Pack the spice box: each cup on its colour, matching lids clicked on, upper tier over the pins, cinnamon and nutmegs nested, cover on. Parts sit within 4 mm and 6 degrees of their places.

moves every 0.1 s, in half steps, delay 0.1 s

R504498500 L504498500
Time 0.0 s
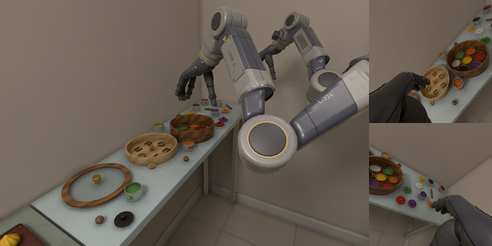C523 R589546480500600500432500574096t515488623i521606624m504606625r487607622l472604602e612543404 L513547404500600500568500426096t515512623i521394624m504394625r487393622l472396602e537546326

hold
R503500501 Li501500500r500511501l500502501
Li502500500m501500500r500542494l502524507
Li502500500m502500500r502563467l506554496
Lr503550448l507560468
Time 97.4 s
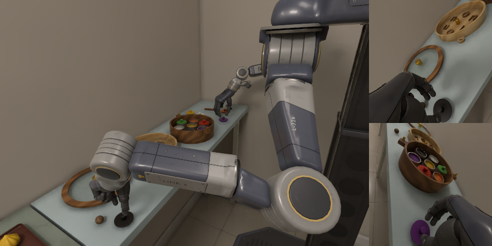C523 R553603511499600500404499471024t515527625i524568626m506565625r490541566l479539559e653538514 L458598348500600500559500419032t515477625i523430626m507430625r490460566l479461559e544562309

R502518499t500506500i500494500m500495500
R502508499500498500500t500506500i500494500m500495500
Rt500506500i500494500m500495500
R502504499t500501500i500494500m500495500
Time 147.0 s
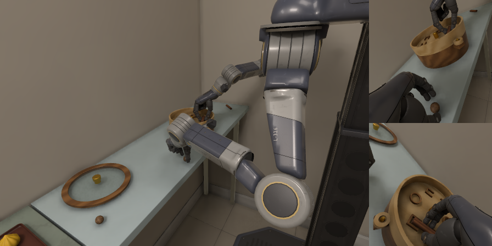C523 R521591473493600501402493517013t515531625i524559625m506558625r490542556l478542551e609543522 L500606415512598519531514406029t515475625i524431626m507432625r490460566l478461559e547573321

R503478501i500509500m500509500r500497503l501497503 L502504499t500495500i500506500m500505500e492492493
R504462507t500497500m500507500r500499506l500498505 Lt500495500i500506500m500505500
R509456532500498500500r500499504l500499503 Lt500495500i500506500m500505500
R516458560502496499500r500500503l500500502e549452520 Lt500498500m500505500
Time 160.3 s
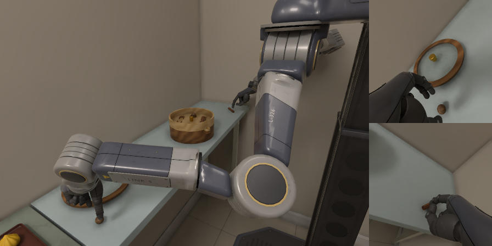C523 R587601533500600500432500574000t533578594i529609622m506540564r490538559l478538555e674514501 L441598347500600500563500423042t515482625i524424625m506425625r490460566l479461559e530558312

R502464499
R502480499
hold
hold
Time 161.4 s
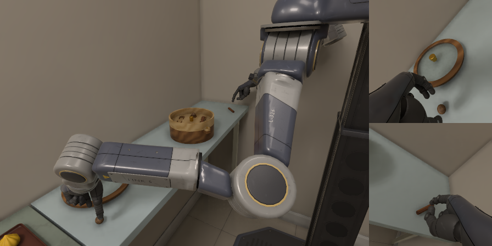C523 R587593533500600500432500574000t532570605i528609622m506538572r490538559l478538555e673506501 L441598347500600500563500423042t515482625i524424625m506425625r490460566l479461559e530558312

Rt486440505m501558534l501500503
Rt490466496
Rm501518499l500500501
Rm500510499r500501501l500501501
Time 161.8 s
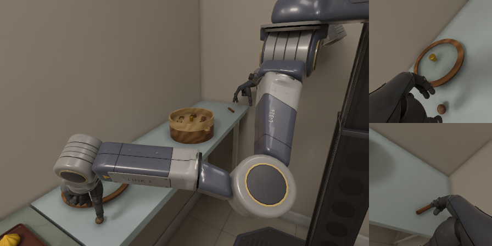C523 R587593533500600500433500574093t517493625i524606624m506597626r490538564l479538558e673506501 L441598347500600500563500423042t515482625i524424625m506425625r490460566l479461559e530558312

hold
R499500503t500503501i500493501m500495500r500502502l501501501
R487502514t500512501i500484501m500488500
R471504531t500516501i500485501m500488500
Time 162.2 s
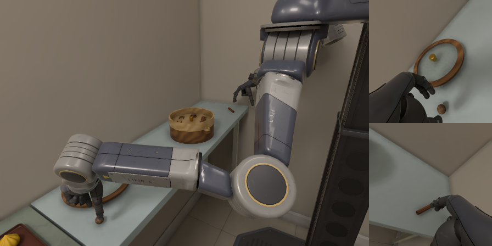C523 R587593534500600500433500574096t515488623i524603625m506605625r490540565l479539559e673506501 L441598347500600500563500423042t515482625i524424625m506425625r490460566l479461559e530558312

R455506550i500488500m500488500
R446506559t500511500i500488500m500488500e442500555
R452506553t500513500i500489500m500488500e444500547
R467504538t500513500i500488500m500488500e458502531 L502498499
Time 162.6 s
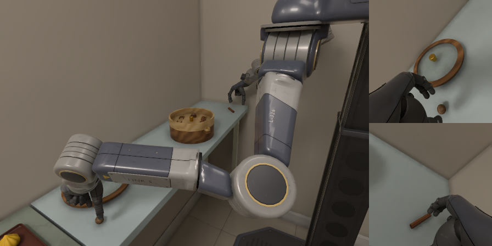C523 R578595543500600500432500574066t515505624i524584625m506588625r490540566l479539559e664507511 L441598347500600500563500423042t515482625i524424625m506425625r490460566l479461559e530558312

R485500518t500511500i500493500m500488500
R498498504t500509500i500495500m500493500
Rt500502500i500496500m500495500
Rt500503500m500497500
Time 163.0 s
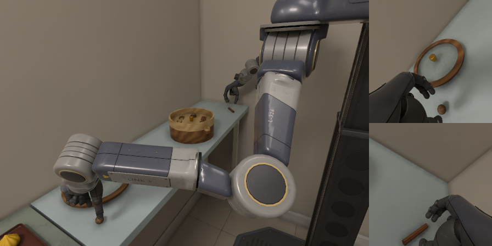C523 R573595549500600500432500574038t515520625i524573626m506574625r490540566l479539559e658507515 L441598347500600500563500423042t515482625i524424625m506425625r490460566l479461559e530558312

hold
Re512530493
Re523558484
Re525574479
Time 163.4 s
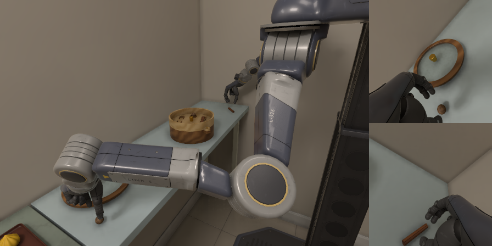C523 R573595549500600500432500574033t515522625i524570626m506571625r490540566l479539559e660509514 L441598347500600500563500423042t515482625i524424625m506425625r490460566l479461559e530558312

Re519576477
Re515576475
Re510578473
Re504576472
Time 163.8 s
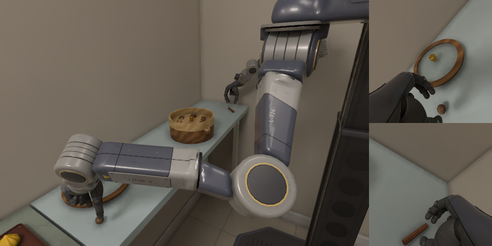C523 R573595548500600500433500574033t515523625i524570626m506571625r490540566l479539559e665525509 L441598347500600500563500423042t515482625i524424625m506425625r490460566l479461559e530558312

R503498501e499576470
Re495550480
hold
hold
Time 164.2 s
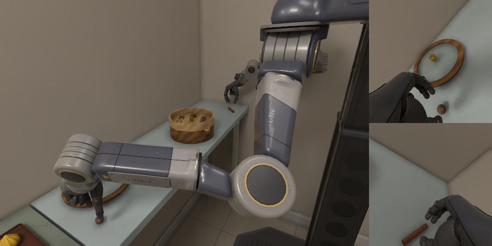C523 R573595549500600500432500574033t515523625i524570626m506571625r490540566l479539559e665540503 L441598347500600500563500423042t515482625i524424625m506425625r490460566l479461559e530558312

hold
hold
R501504497500486500500
R501506497500472500500
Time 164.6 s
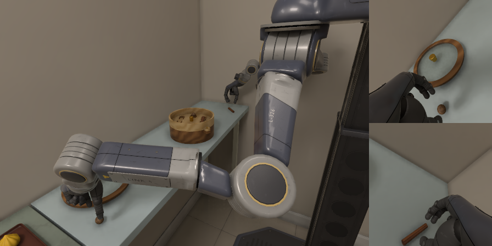C523 R573595549500600500431500573033t515523625i524570626m506571625r490540566l479539559e665540503 L441598347500600500563500423042t515482625i524424625m506425625r490460566l479461559e530558312

R503506501500468500500
R503506501500468500500
R502504499500468500500
R502504499501466502500
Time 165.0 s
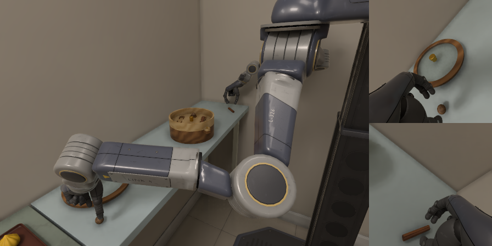C523 R573597549501600500418501557033t515523625i524570626m506571625r490540566l479539559e666536504 L441598347500600500563500423042t515482625i524424625m506425625r490460566l479461559e530558312

R502504499501466502500
R503504501500468500500
R502504499500468500500e490498511
R502504499500466500500
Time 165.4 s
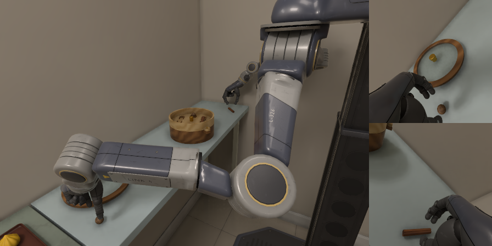C523 R573598549500600500405500532033t515523625i524570626m506571625r490540566l479539559e665535505 L441598347500600500563500423042t515482625i524424625m506425625r490460566l479461559e530558312

R502504499500466500500
R502504499501468502500
R502506499501468502500
R502506499500468500500
